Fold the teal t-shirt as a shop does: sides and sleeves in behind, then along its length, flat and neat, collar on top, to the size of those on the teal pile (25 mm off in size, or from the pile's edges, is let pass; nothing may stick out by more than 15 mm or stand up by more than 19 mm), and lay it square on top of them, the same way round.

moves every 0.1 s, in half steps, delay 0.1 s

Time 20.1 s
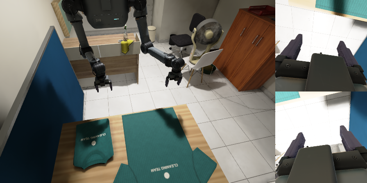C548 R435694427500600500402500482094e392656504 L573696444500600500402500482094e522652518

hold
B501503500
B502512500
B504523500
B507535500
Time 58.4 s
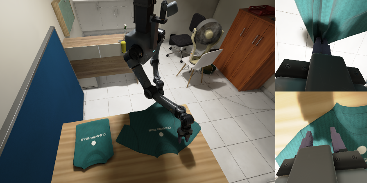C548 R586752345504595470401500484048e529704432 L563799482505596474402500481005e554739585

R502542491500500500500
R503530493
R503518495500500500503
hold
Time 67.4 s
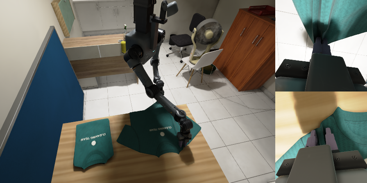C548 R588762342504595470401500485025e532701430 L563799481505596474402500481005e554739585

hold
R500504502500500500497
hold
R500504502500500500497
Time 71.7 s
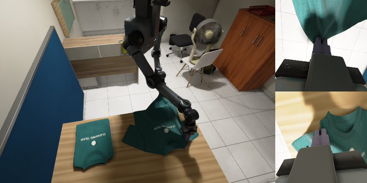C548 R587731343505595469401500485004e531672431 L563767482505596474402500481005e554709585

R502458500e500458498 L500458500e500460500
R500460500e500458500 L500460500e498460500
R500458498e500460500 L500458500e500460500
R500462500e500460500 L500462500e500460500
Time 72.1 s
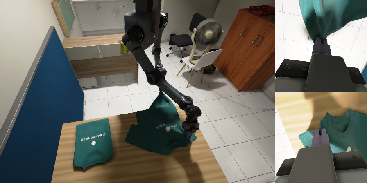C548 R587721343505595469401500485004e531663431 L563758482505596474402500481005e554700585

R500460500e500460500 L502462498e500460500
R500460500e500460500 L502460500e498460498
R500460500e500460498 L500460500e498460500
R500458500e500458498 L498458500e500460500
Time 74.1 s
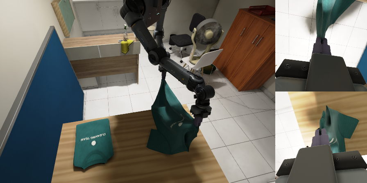C548 R587676342505595469401500485004e531617431 L563712482505596474402500481005e554655585

R500464500e500458498 L500464500e498460500
R500466500e500458498 L500466500e498458498
R500470500e502458500 L500470500e496460499
R500478500e502470500 L500478500e498472500
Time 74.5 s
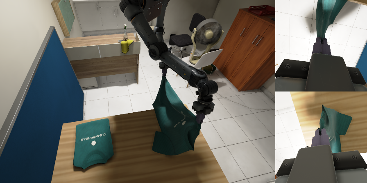C548 R587668342505595469401500485004e531608431 L563704482505596474402500481005e554645585

R500486500e500484498 L500486500e500486500
R500490500e500494498 L500490500e500494500
L500494500
hold
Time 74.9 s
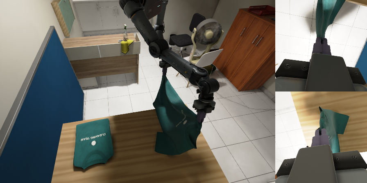C548 R587665343505595469401500485004e531604431 L563701482505596474402500481005e554641585

R500500500
hold
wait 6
R498498502 L503498504
R499496504 L506494507500502498500
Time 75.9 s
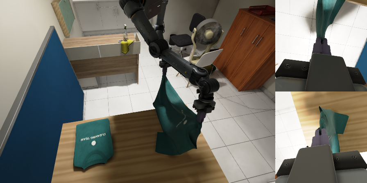C548 R587665343505595469401500485004e531604431 L563701482505596474402500481005e554641585

R497496507500502498500 L508492511
R495494507499504496500 L511490514502502498500
R494494509499504496500 L514488518501504496500
R495492513499504496500 L519486521501504496500
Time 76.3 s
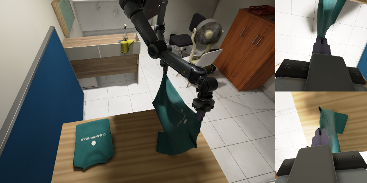C548 R586664344506595469401502487004e530607432 L565699484506596474401502483005e555641588

R495490517499506496500 L521482524501506496500
R491490518499508496500 L524478530501506494500
R488488523499508494500 L532474534502508491500
R487486527498508492500 L534470538502508491500
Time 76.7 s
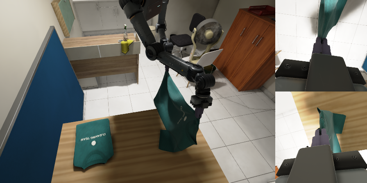C548 R585662348508594468400505491004e527612436 L570695490509596474401506487005e560641593

R486484529498510490500 L537468541502508491500
R486482531498510490500 L540468545502510491500
R484482534498510492500 L542466545502512489500
R482484534498512492500 L542464545502510489500
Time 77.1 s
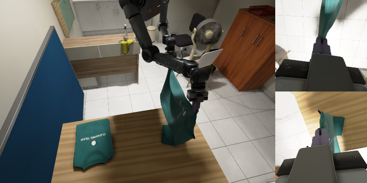C548 R582658355512593465401512498004e521620441 L579688500514596475401513495005e565639602

R482484534498512490500 L546464544502510489500
R483482538498512490500 L544464544504510489500
R483482538498512490500 L544464544504510489500
R483482536498512490500 L548462543502510489500
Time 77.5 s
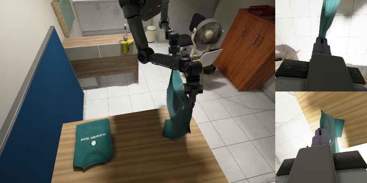C548 R578654363515591462402519507004e514626446 L589680509520595475402521503005e570637611

R481482539500512490500 L543464542502512489500
R482484540498512490500 L543464542502510489500
R482484540498512492500 L547462539502510489500
R480482541498510492500 L544464538504510489500
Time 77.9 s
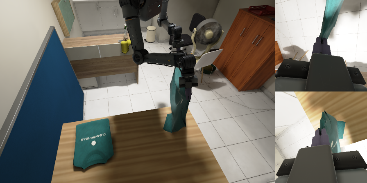C548 R574651372519590459405527516004e506631449 L599671519525593475405529511005e567634619

R482482540498510490500 L546464537504510489500
R484484544498512490500 L549462539502510489500
R481484545498512490500 L544462536502510489500
R480482543498512490500 L544464534502510487500
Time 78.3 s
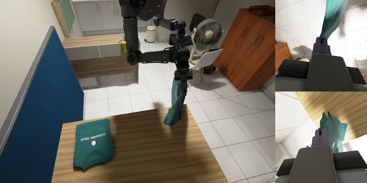C548 R570647382521587456409534523004e495632449 L609663527530592474408535520005e557634621

R483482546500512490500 L548462535503512487500
R481484547500512490500 L546462534504510489500e455508470
R481484547498512490500 L546462534502510489500e459508461
R483484548498510492500 L546462534502510489500e462510453
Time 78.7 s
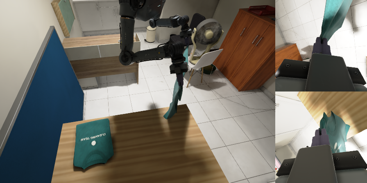C548 R566643392524585453414541531004e483631445 L619655535535590473414543528005e547635616

R483482548498510490500 L545464532503510487500e468510445
R483482548498512490500 L547464531503510487500e480510441
R483484548498512490500 L543464532502510489500e489510437
R483484546498510490500 L541464528502510489500e500508439
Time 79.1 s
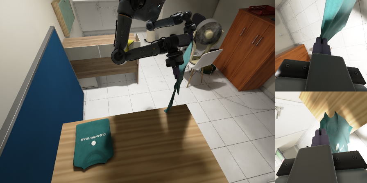C548 R562639404526582449420548537004e471623436 L629647542540587471420549535005e538638603

R485486546498510492500 L540466527504510489500e509506445
R486486544498510492500 L537468523504508491500e516506450
R489486537500508492500 L533472520502508491500e518504460
R491488535501506494500 L526476519502506491500e518504468
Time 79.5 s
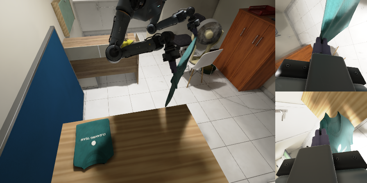C548 R559636414527580446427553542004e464611426 L638639547544584469427554542005e539639589

R494492530499506496500 L522480516501504494500e517502472
R494492522499506496500 L518484511501504496500
R495494517499504496500 L516486507501504496500
R495496515 L512490508501504496500
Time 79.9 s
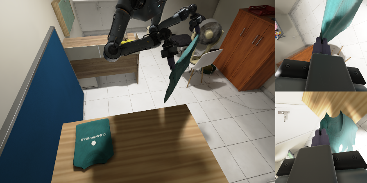C548 R557634420527579445431556545004e462605421 L642635550547583468431556545005e543640582

R496496511500502498500 L509492506
R498496509500504498500 L509494504
L505496503
R500498500
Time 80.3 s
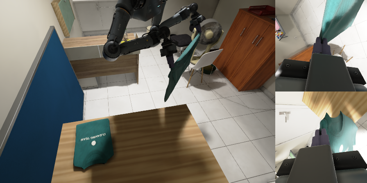C548 R557633422527578444432557546004e462602419 L644634551547582468432557546005e545640579

L500500500
hold
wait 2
B500500498
B500500490
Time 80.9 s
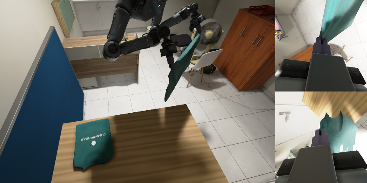C548 R556633422527578444432557546004e462602419 L644634551547582468432557546005e545640579

B500500478
B500500467
B500500457
B500500448
